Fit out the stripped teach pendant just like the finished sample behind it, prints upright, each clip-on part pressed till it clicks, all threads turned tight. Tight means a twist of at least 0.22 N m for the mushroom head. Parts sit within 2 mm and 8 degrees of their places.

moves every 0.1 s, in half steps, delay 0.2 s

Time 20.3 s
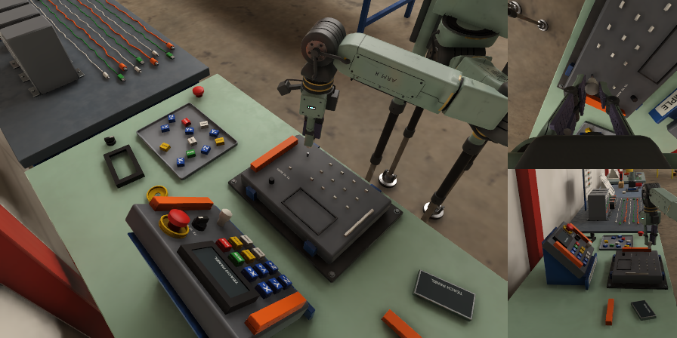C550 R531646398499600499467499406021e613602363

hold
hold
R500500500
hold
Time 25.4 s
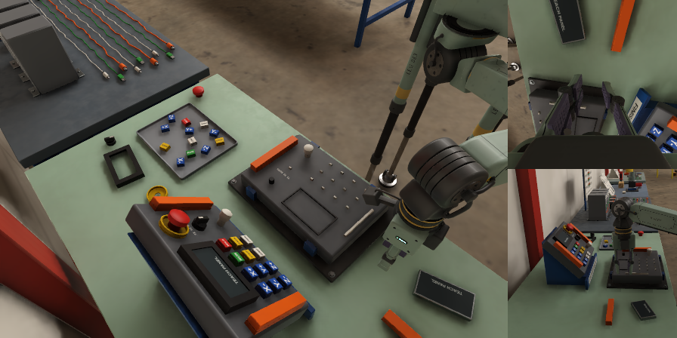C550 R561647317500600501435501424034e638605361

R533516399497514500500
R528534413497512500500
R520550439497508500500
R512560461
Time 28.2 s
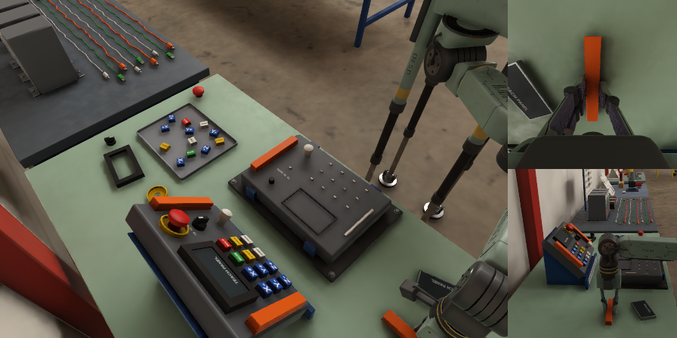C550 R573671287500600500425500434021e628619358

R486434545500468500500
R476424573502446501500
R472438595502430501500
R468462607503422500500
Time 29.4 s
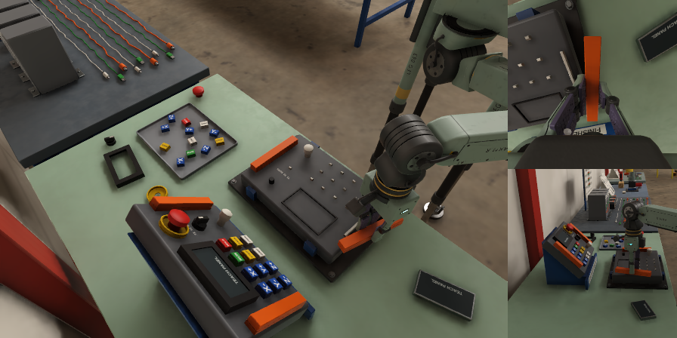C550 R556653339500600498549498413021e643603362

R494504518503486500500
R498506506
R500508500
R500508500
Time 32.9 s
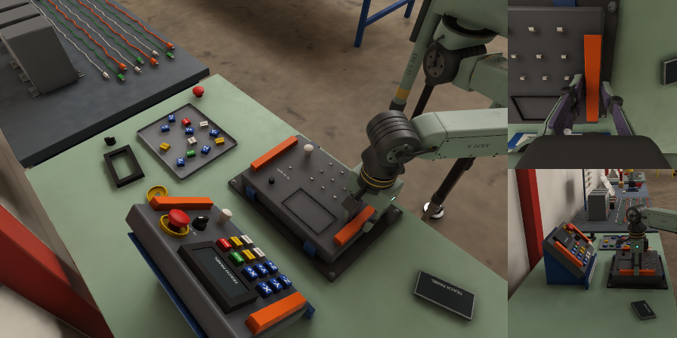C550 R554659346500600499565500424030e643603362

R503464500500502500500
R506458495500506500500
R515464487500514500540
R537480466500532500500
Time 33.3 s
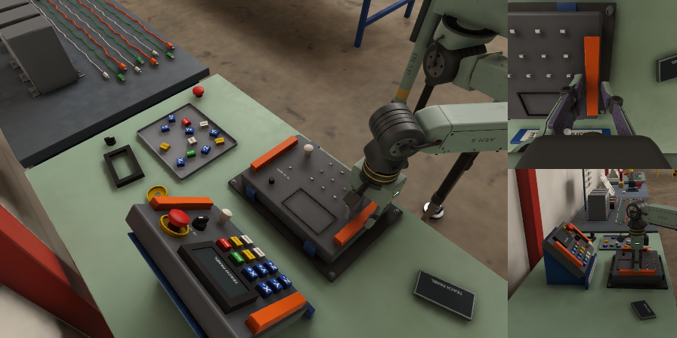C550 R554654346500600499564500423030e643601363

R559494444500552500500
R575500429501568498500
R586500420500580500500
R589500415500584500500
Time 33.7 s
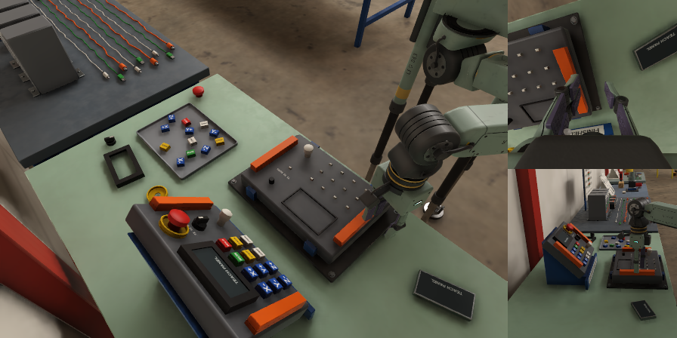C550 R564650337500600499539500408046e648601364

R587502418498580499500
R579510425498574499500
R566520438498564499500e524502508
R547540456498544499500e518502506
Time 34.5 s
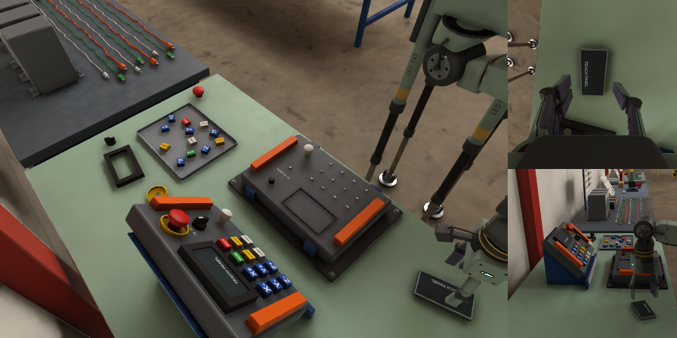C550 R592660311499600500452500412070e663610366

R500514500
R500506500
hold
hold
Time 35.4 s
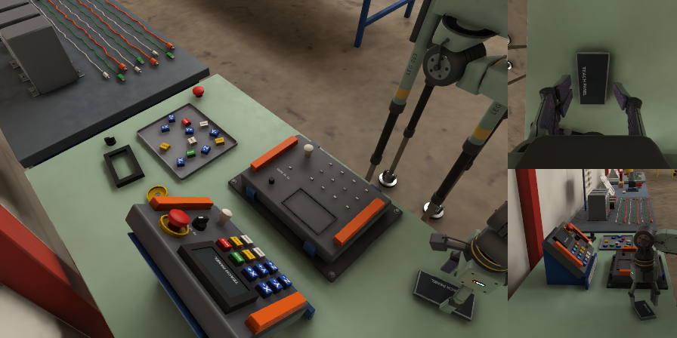C550 R592666311499600500451500413070e664614365

R500516500
R498512499
R498508499
R500506500
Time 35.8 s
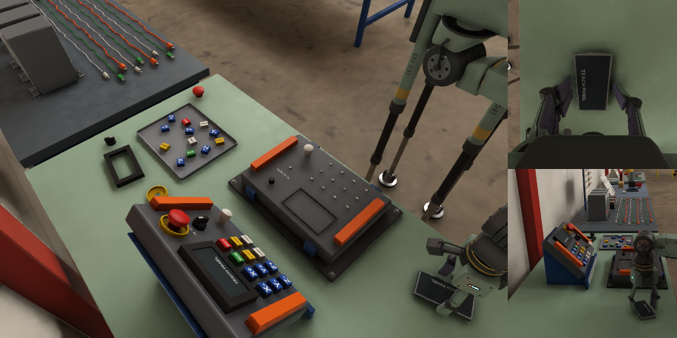C550 R592670310500600500451500413070e664616365

hold
hold
R500500500500502500483
hold
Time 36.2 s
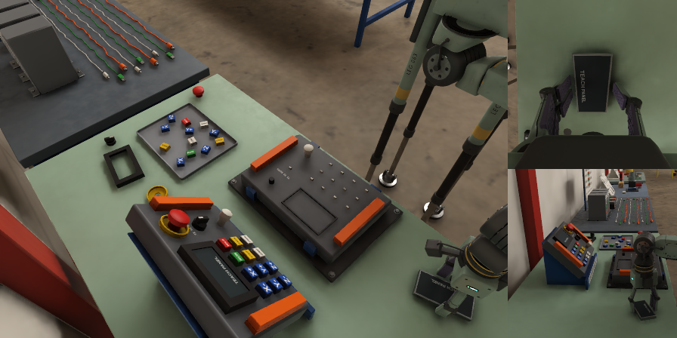C550 R592671310499600500451500413070e664617365

hold
hold
hold
hold
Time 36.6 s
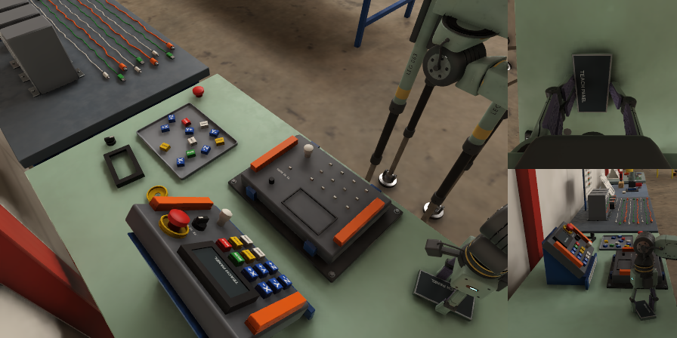C550 R592671310499600500450500413059e664617365

hold
R500500500500500500494
hold
hold
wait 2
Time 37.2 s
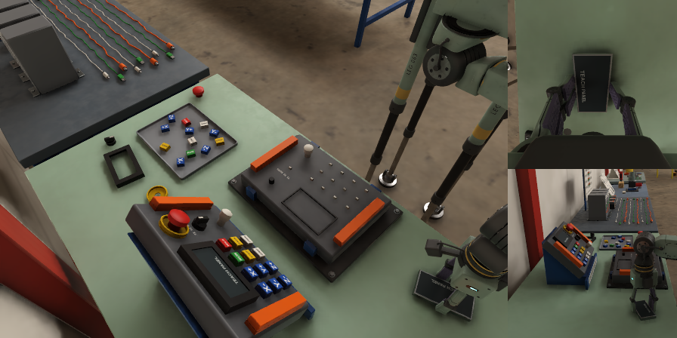C550 R592671310499600500450500413057e664617365

R494480505
R482458514500502500500
R458434531500506500500
R434420545500510500500
R415428560500514500500
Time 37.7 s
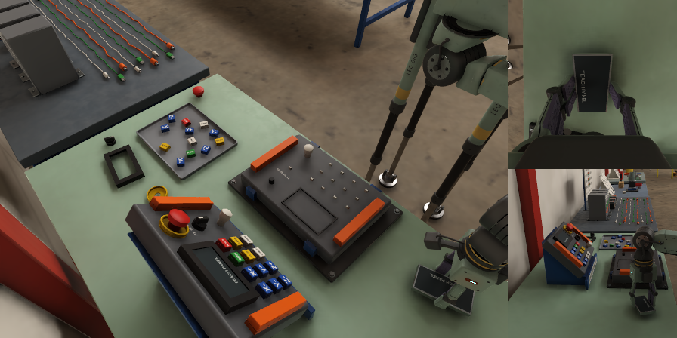C550 R590665312499600500449499414057e663615365

R404450567501514498500
R400474569500516500500
R400492569500516500500
R400498569500516500500
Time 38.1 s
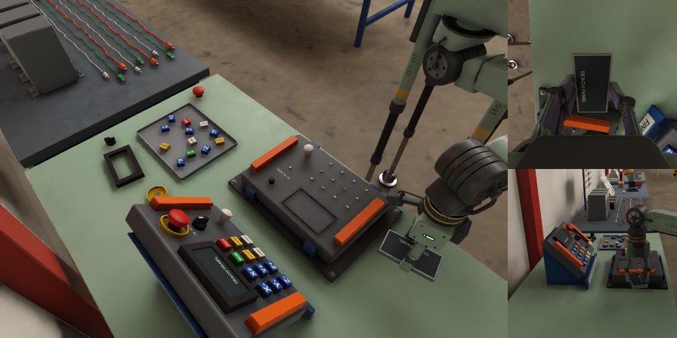C550 R570652326500600500441500419057e653607363

R399500571502516501500
R399500571500514503500
R400500569499514502500
R412498561500514500500
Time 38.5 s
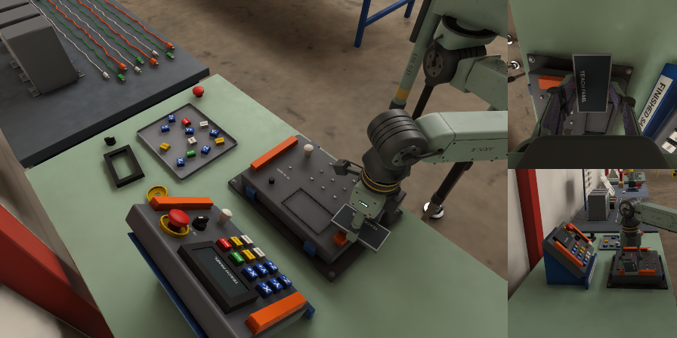C550 R548652341500600500432500427057e638605361

R425498553502512501500
R448500538500508503500
R466500524499506502500
R484506511
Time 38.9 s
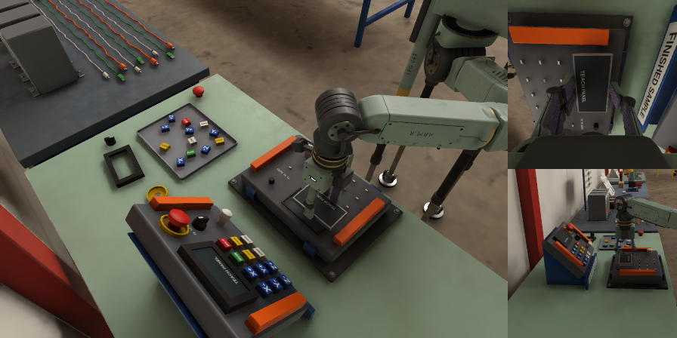C550 R530651354500600500425500434057e621604361

R495512504
R500518500
R501518498
R500512500
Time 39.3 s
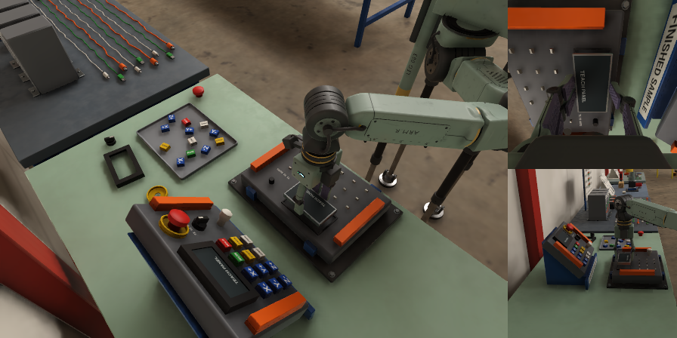C550 R527653356500600499424499435057e617605362

R500506500
hold
hold
R500500500
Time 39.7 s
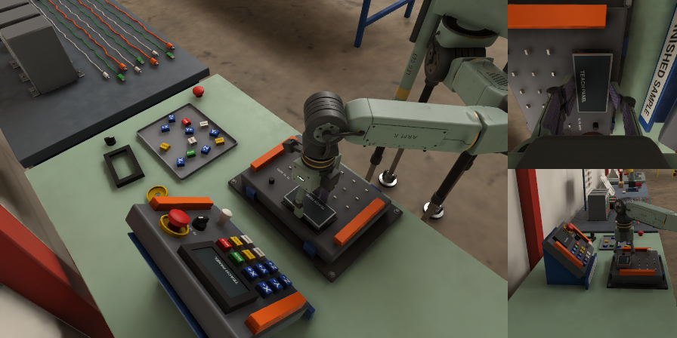C550 R527656356500600499424499435057e617606361

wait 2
R501500498495500504500
R502500497491500505500
R501502498492500504500
R500506497
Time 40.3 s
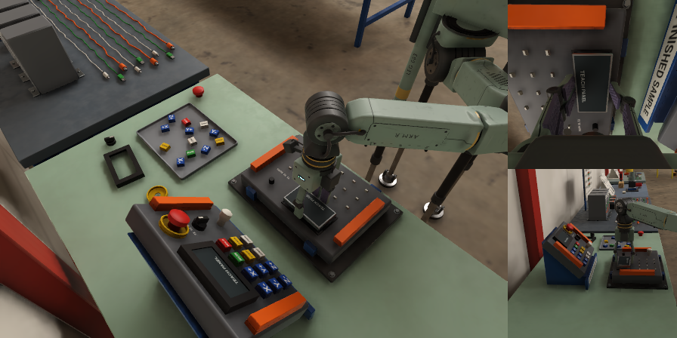C550 R527656356498600497424496435057e618606361

R500508500
hold
R502502504
R501502508
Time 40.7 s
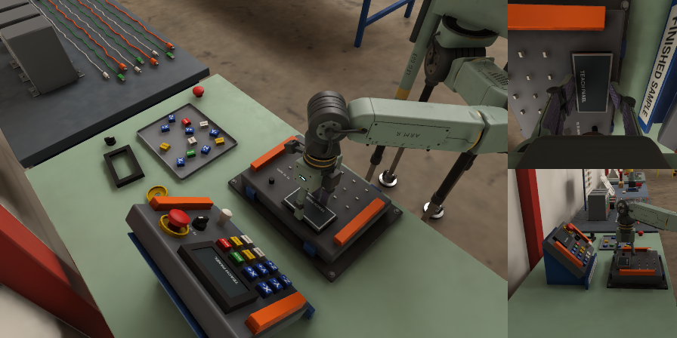C550 R527657355497600494424494435057e619606361

R501502506503500500500
R499502502507500498500
R500504500508500496500
R500504500508500496500
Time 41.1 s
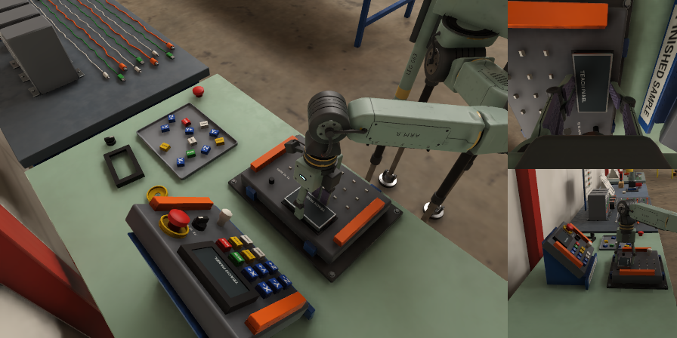C550 R527658356497600495424494435057e619606361

R498504499
R498504499
hold
hold
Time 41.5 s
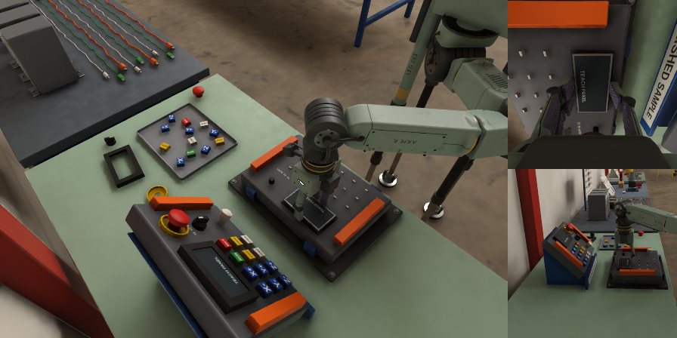C550 R527659356499600500424499435057e617607361

R500500500500500500510
R500500500500500500508
hold
hold
hold
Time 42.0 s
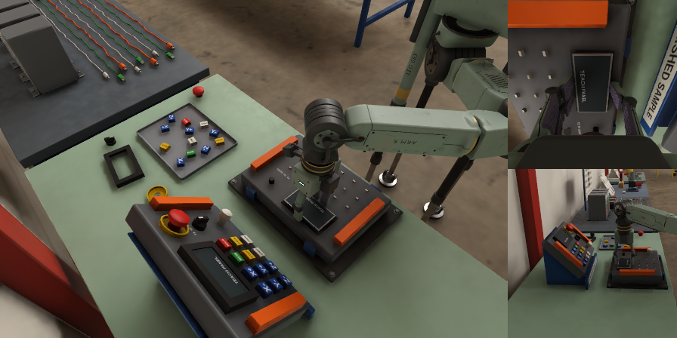C550 R527659356499600500424499435063e617608361

hold
R501490498
R500478500
R500464500
R500458500
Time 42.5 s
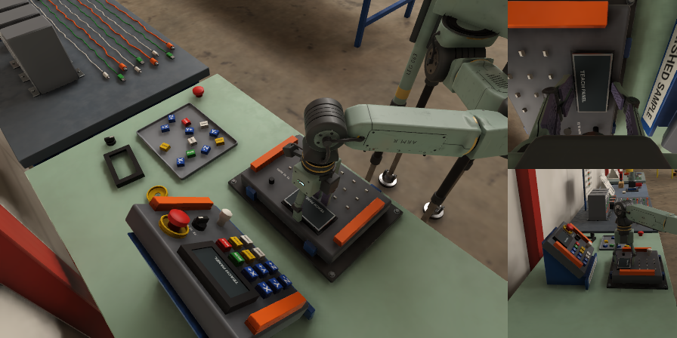C550 R527659356499600500424499435065e617607361

R500468500
R500482500
R500492500
hold
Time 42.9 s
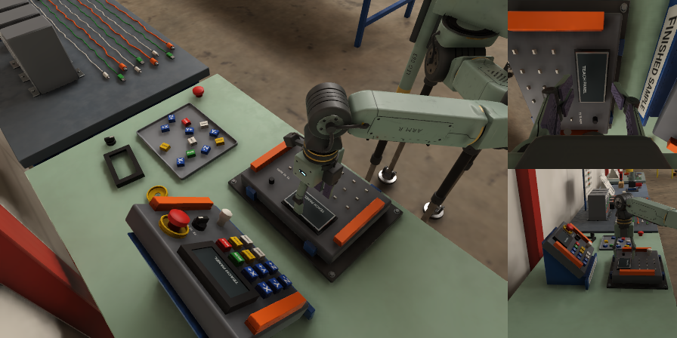C550 R527650356499600500424499435065e617604362

hold
hold
B501499500
B503495500
B505490500
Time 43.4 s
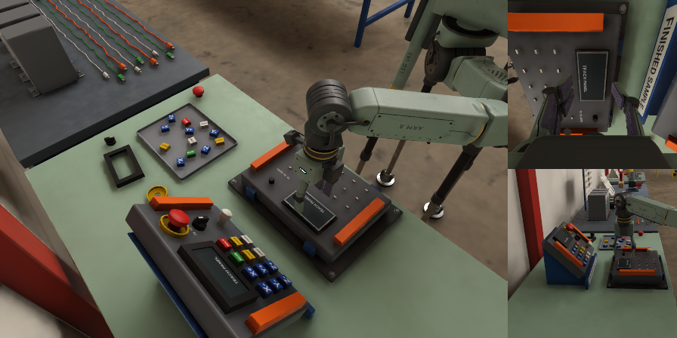C550 R527649356499600500424499435065e617603362

B508485500
B511480500
B514476500
B517471500
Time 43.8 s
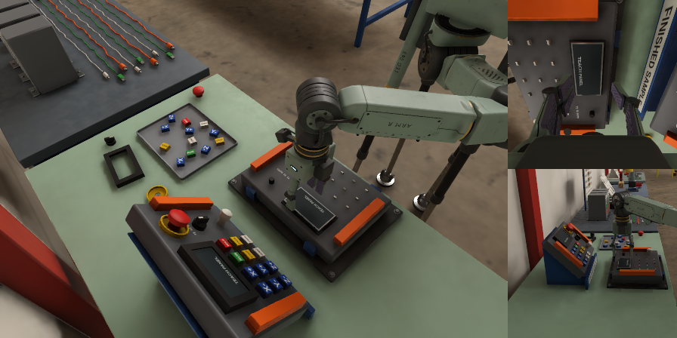C550 R522649357499600500424499435065e613603363

B518468500
B520465500
B521462499
B522461499
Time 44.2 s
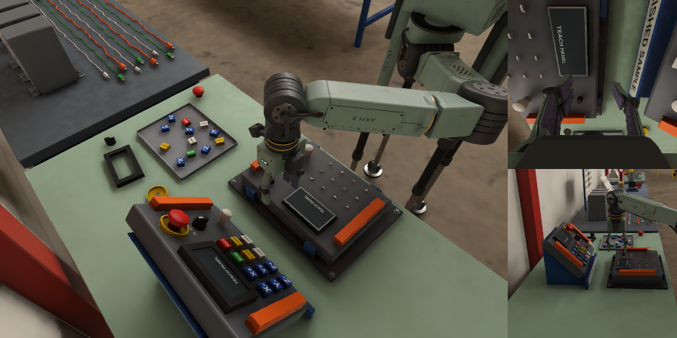C550 R510650361499600500424499435065e599603368

B523459500
B524457500
B525457500
B524458500
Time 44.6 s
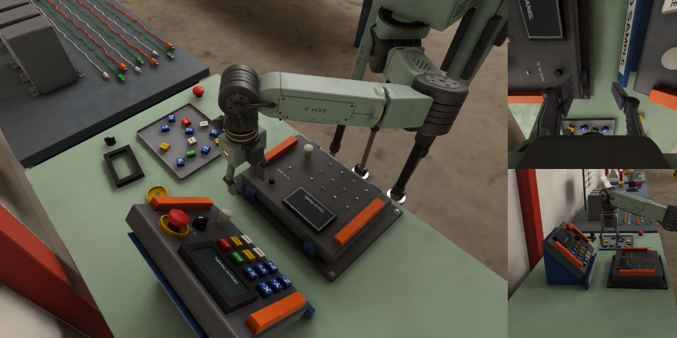C550 R489649369499600500424499435065e581603374

R501500498 B523459500
B522460500
B521463499
B519466500
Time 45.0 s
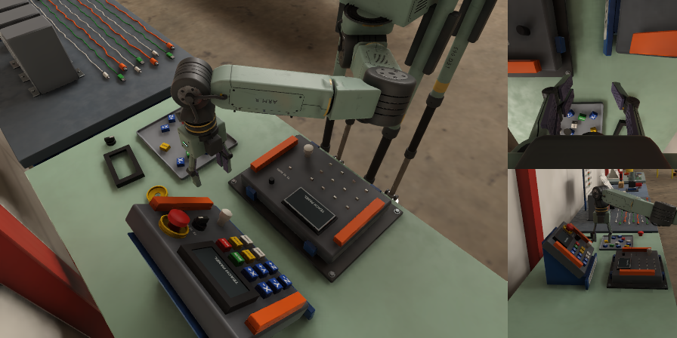C550 R468650375499600500424499435065e560603381

B517470500
B515474500
B513477500
B510481500
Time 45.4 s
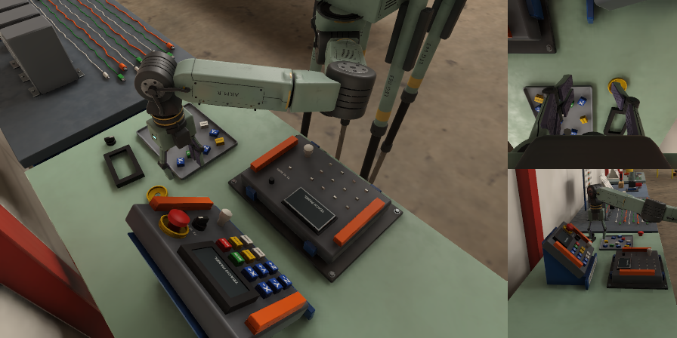C550 R452650381499600500424499435065e543603387

B507487500
B505492500
hold
hold
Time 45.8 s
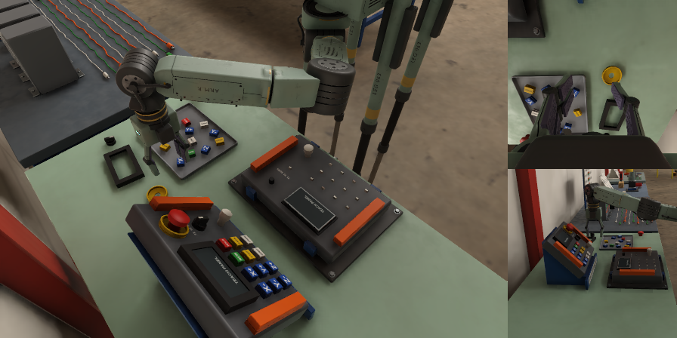C550 R445649384499600500424499435065e534603390

hold
hold
hold
R492500497
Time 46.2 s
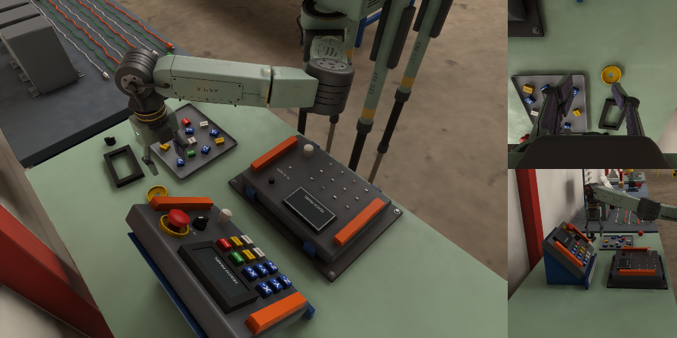C550 R444649383499600500424499435065e534603390

R482502491
R464512482
R451524475
R454544477
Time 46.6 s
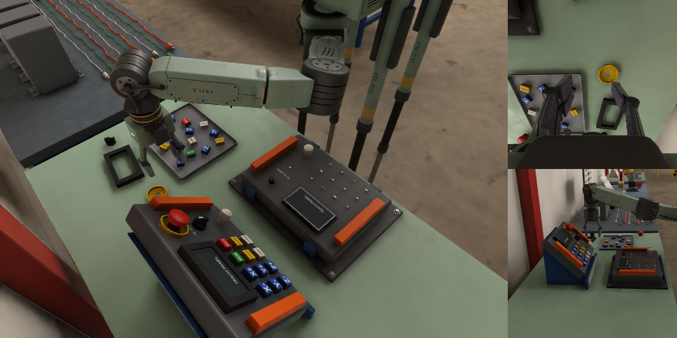C550 R441650382499600500424499435065e531603390

R468558483500498500500
R481558488
R491548495
R500530500
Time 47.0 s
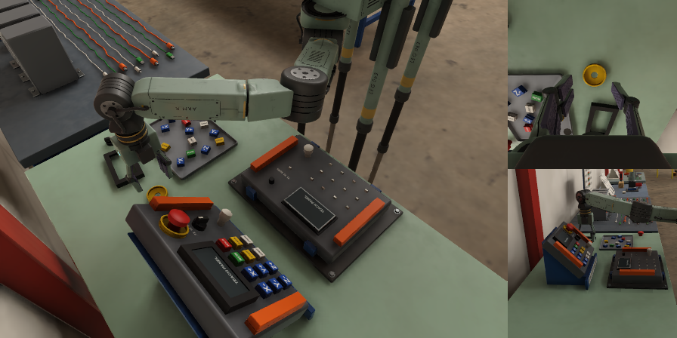C550 R433660378500600501424500435065e522608391

R500512500
R500504500
R500502500
hold
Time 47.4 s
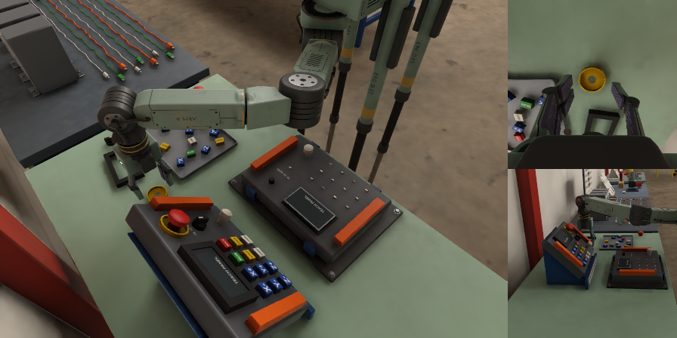C550 R432665378499600500424500435065e522612390

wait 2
R501508498
R504518498498502499500
R504524498
R501522498
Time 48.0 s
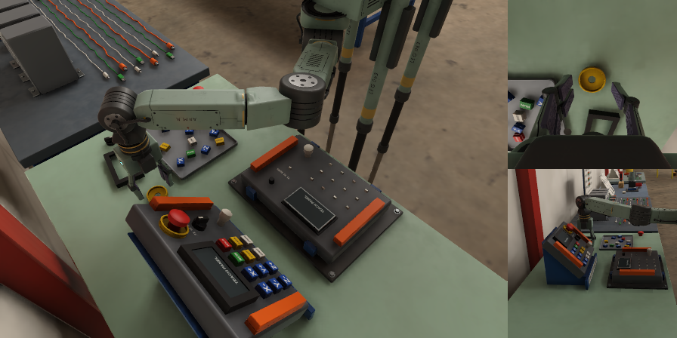C550 R432666377499600500424500435065e522612390

R500516500
R499512502
R500508500
R500506500500500500460
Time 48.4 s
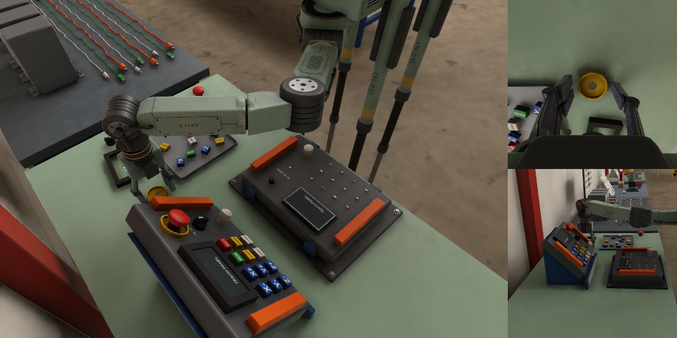C550 R433670377500600500424500435065e522614390

R500502500500500500460
R500498500500500500460
R500498500500500500460
R500500500500500500460
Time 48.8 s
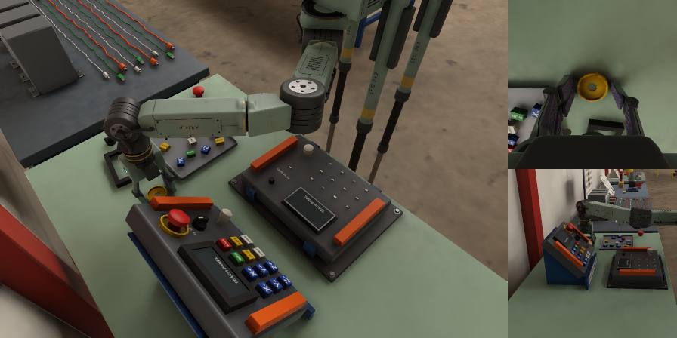C550 R433672377500600500424500435061e522615390

R500500500500500500490
R500500500500500500490
R500500500500500500490
hold
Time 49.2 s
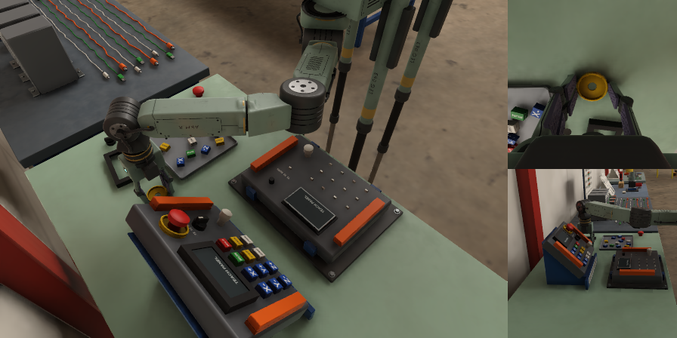C550 R433672377500600500424500435052e522615390

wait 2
R507480501
R520458500
R547432498
R574422499
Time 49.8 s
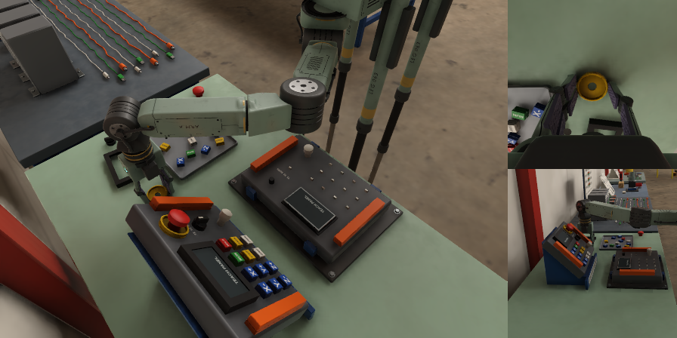C550 R433672377500600500424500435052e523614390

R595430498
R611450498
R615476499
R618492498
